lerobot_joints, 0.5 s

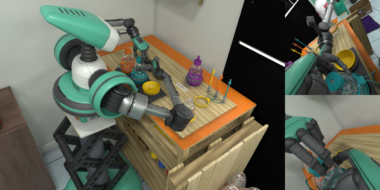R joints 67 37 -81 106 110 -19 32, 409 133 1010, -46 82 -34, 87 49 0, 59, tips 15 12 125, 23 87 127, 6 86 125, -10 42 56, -22 42 51. L joints 85 67 -71 119 109 -68 -30, 404 141 1054, 1 0 -100, -18 98 0, 36, tips 15 -19 124, 23 -70 126, 5 -71 125, -10 -42 56, -22 -41 51. Torso joints 279. Base. Camera -295 -858 1848, 44 61 -66, 82 -57 2
{"right_j1.pos": 66.9, "right_j2.pos": 37.0, "right_j3.pos": -80.7, "right_j4.pos": 105.6, "right_j5.pos": 109.7, "right_j6.pos": -19.4, "right_j7.pos": 32.1, "right_grip.pos": 62, "right_thumb_x.pos": 15.1, "right_thumb_y.pos": 12.3, "right_thumb_z.pos": 124.7, "right_index_x.pos": 22.8, "right_index_y.pos": 86.8, "right_index_z.pos": 127.4, "right_middle_x.pos": 5.9, "right_middle_y.pos": 86.0, "right_middle_z.pos": 125.0, "right_ring_x.pos": -10.0, "right_ring_y.pos": 41.9, "right_ring_z.pos": 56.3, "right_little_x.pos": -21.8, "right_little_y.pos": 41.7, "right_little_z.pos": 51.4, "left_j1.pos": 85.4, "left_j2.pos": 66.9, "left_j3.pos": -70.6, "left_j4.pos": 118.9, "left_j5.pos": 108.9, "left_j6.pos": -68.2, "left_j7.pos": -29.6, "left_grip.pos": 38, "left_thumb_x.pos": 14.7, "left_thumb_y.pos": -18.8, "left_thumb_z.pos": 124.2, "left_index_x.pos": 23.2, "left_index_y.pos": -69.7, "left_index_z.pos": 125.5, "left_middle_x.pos": 5.1, "left_middle_y.pos": -70.7, "left_middle_z.pos": 125.2, "left_ring_x.pos": -9.7, "left_ring_y.pos": -42.2, "left_ring_z.pos": 56.2, "left_little_x.pos": -21.9, "left_little_y.pos": -41.4, "left_little_z.pos": 50.9, "t1.pos": 279.0, "forward.pos": 0.0, "left.pos": 0.0, "turn_left.pos": 0.0}

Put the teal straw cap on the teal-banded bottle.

{"right_j1.pos": 66.7, "right_j2.pos": 37.0, "right_j3.pos": -80.6, "right_j4.pos": 105.5, "right_j5.pos": 109.9, "right_j6.pos": -19.5, "right_j7.pos": 31.9, "right_grip.pos": 46, "right_thumb_x.pos": 16.6, "right_thumb_y.pos": 42.8, "right_thumb_z.pos": 118.1, "right_index_x.pos": 23.1, "right_index_y.pos": 80.7, "right_index_z.pos": 127.6, "right_middle_x.pos": 5.8, "right_middle_y.pos": 61.8, "right_middle_z.pos": 119.9, "right_ring_x.pos": -10.4, "right_ring_y.pos": 41.5, "right_ring_z.pos": 56.8, "right_little_x.pos": -21.3, "right_little_y.pos": 41.7, "right_little_z.pos": 51.4, "left_j1.pos": 86.5, "left_j2.pos": 47.5, "left_j3.pos": -71.3, "left_j4.pos": 96.7, "left_j5.pos": 123.2, "left_j6.pos": -100.2, "left_j7.pos": -82.5, "left_grip.pos": 22, "left_thumb_x.pos": 16.7, "left_thumb_y.pos": -54.9, "left_thumb_z.pos": 113.2, "left_index_x.pos": 21.5, "left_index_y.pos": -50.9, "left_index_z.pos": 119.8, "left_middle_x.pos": 5.5, "left_middle_y.pos": -53.6, "left_middle_z.pos": 118.7, "left_ring_x.pos": -10.7, "left_ring_y.pos": -43.2, "left_ring_z.pos": 55.2, "left_little_x.pos": -21.6, "left_little_y.pos": -41.5, "left_little_z.pos": 50.9, "t1.pos": 279.1, "forward.pos": 0.0, "left.pos": 0.0, "turn_left.pos": 0.0}
